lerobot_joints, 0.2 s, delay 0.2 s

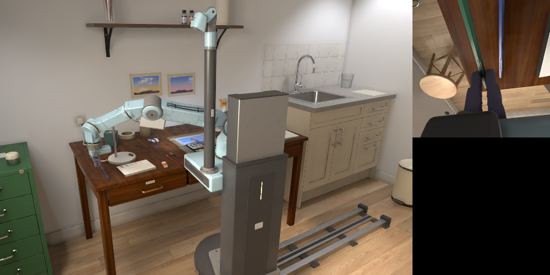R joints -80 70 -28 51 8 76 26, 308 645 72, 0 -1 -100, 13 -99 1, 7. Torso joints 510. Base. Camera -1258 807 731, 84 -43 -33, -45 -89 1
{"j1.pos": -79.5, "j2.pos": 70.4, "j3.pos": -28.2, "j4.pos": 51.2, "j5.pos": 8.2, "j6.pos": 76.0, "j7.pos": 26.4, "grip.pos": 9, "t1.pos": 510.3, "forward.pos": 0.0, "left.pos": 0.0, "turn_left.pos": 0.0}

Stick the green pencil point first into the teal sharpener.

{"j1.pos": -75.0, "j2.pos": 71.6, "j3.pos": -28.6, "j4.pos": 44.5, "j5.pos": 12.3, "j6.pos": 73.4, "j7.pos": 32.4, "grip.pos": 0, "t1.pos": 510.2, "forward.pos": 0.1, "left.pos": 0.0, "turn_left.pos": 0.0}
